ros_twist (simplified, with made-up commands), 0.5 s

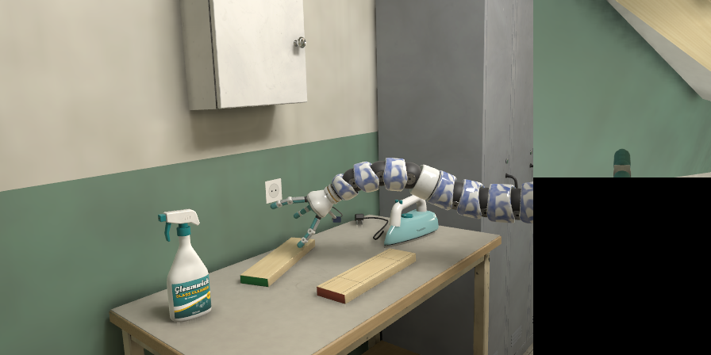R 938 241 133, 73 41 -55, -48 88 1, 142, tips 0 -82 146, 71 41 147, -71 41 146. Camera -59 1285 517, 71 -68 -16, -70 -72 -6

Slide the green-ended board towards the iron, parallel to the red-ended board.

twist: {linear: {x: 0.059, y: 0.038, z: 0.008}, angular: {x: -0.40, y: -0.54, z: 0.18}}
gripper: {position: 0.142}
thumb: {thumb_x: 0.000, thumb_y: 0.000, thumb_z: 0.000}
index: {index_x: 0.000, index_y: 0.000, index_z: 0.000}
middle: {middle_x: 0.000, middle_y: 0.000, middle_z: 0.000}
